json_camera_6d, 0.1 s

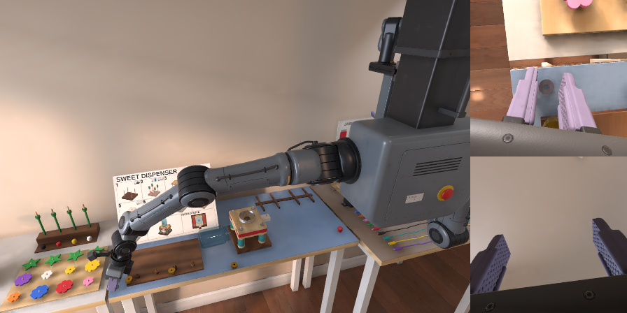R 608 -172 1287, -28 -67 69, -86 50 14, 94. L -431 452 965, -34 84 42, -1 -45 89, 26. Base. Camera 845, -2 -90 -44
{"right": {"position": [0.608, -0.172, 1.287], "rotation": [0.437, 0.547, 0.714, -0.856, 0.498, 0.142], "gripper": 0.094}, "left": {"position": [-0.431, 0.452, 0.965], "rotation": [-0.939, -0.301, -0.164, -0.012, -0.448, 0.894], "gripper": 0.026}, "base": [0.000, 0.000, 0.000]}

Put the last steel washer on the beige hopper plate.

{"right": {"position": [0.608, -0.171, 1.287], "rotation": [0.436, 0.547, 0.714, -0.856, 0.498, 0.142], "gripper": 0.094}, "left": {"position": [-0.433, 0.456, 0.968], "rotation": [-0.939, -0.303, -0.164, -0.012, -0.448, 0.894], "gripper": 0.026}, "base": [0.000, 0.000, 0.000]}
